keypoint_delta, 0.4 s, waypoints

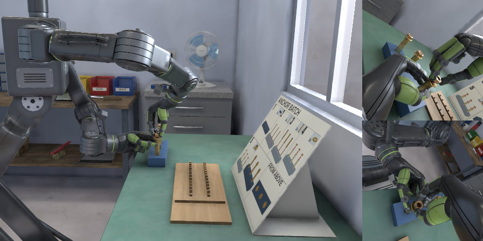R -76 323 1197, -3 100 0, -74 -2 68, 10, tips 15 32 124, 25 59 126, 6 55 124, -10 43 56, -22 42 51. L -84 361 1199, 97 14 -21, -21 0 -98, 12, tips 15 -31 124, 23 -58 125, 6 -59 125, -10 -43 56, -22 -42 51. Base. Camera 441, 0 23 97, 100 -2 0

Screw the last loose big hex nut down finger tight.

R500500499505500497495499503t500496500i500504500m500503500r500500500l501500501 L500501500503501512498501489t501483495i498512496m499507497r500500500l501500501 B500500500
